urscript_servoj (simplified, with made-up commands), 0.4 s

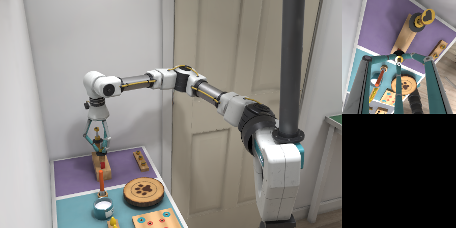R joints 110 53 -96 93 98 -94 -157, 648 -340 938, 0 1 -100, -96 -29 0, 18, tips 0 -15 198, 13 8 199, -14 7 199. Torso joints 259. Base. Camera 348 857 1664, 1 -91 -42, -100 -2 2
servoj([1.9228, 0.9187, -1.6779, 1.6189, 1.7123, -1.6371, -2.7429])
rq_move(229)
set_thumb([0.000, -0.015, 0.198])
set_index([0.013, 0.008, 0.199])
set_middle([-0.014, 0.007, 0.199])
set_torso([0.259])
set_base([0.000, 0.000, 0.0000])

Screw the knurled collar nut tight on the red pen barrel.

servoj([1.9545, 0.9191, -1.7192, 1.6287, 1.7258, -1.6181, -1.7793])
rq_move(250)
set_thumb([0.000, 0.002, 0.192])
set_index([-0.010, -0.006, 0.189])
set_middle([0.008, -0.004, 0.189])
